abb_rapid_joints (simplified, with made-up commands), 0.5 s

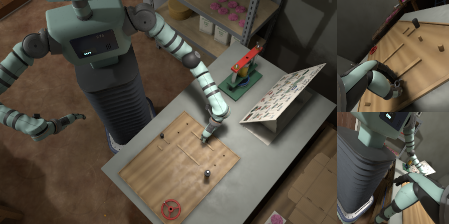R joints 48 71 -53 114 147 -88 -31, 312 -200 286, -27 0 -96, -25 97 7, 81, tips 13 -10 103, 18 89 104, 3 90 105. L joints 25 39 -13 48 102 -71 -60, 474 399 29, 0 0 -100, -60 80 1, 24, tips 13 -21 104, 17 -58 105, 3 -58 105. Torso joints 356. Base. Camera 976 129 1447, -44 8 -89, 28 96 -6
T_ROB_R: MoveAbsJ [48.2,71.3,-52.6,113.8,147.2,-88.4,-31.0], v10, fine, tool0;
T_ROB_R: g_MoveTo 80.6;
T_ROB_R: Set_thumb [12.6,-10.3,103.3];
T_ROB_R: Set_index [17.8,89.0,104.3];
T_ROB_R: Set_middle [3.4,89.6,105.3];
T_ROB_L: MoveAbsJ [24.9,39.1,-12.9,48.4,102.3,-71.2,-59.6], v10, fine, tool0;
T_ROB_L: g_MoveTo 24.2;
T_ROB_L: Set_thumb [12.8,-21.1,103.7];
T_ROB_L: Set_index [17.5,-57.6,104.9];
T_ROB_L: Set_middle [3.4,-58.1,104.9];
Set_torso [355.6];
Set_base [0.0,0.0,0.0];

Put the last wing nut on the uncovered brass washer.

T_ROB_L: MoveAbsJ [23.9,39.9,-12.2,48.7,103.0,-71.8,-60.3], v30, fine, tool0;
T_ROB_L: g_MoveTo 24.9;
T_ROB_L: Set_thumb [12.9,-20.4,104.0];
T_ROB_L: Set_index [17.5,-57.9,104.9];
T_ROB_L: Set_middle [3.4,-58.1,105.5];
